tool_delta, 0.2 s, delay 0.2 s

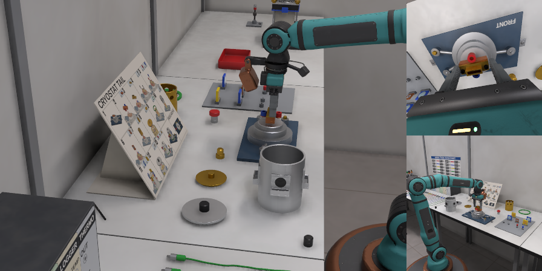R 221 717 1677, -1 100 0, -18 0 -98, 67. Camera 827, 0 44 90, 100 -1 0

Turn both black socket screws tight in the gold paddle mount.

R494493499499501500499
